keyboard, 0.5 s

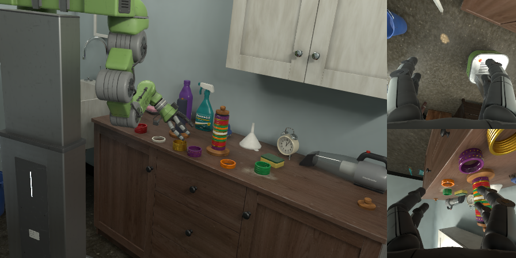R 16 515 1526, 76 64 -10, 14 0 99, 100, tips 18 -58 147, 18 58 147, -18 58 147, -18 -58 147. L -726 587 1770, 0 100 0, 92 0 -39, 126, tips 18 74 147, 18 -74 147, -18 -74 147, -18 74 147. Base. Camera 646, 3 31 95, 100 -9 0

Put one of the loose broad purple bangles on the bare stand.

R> d37 f40 w45
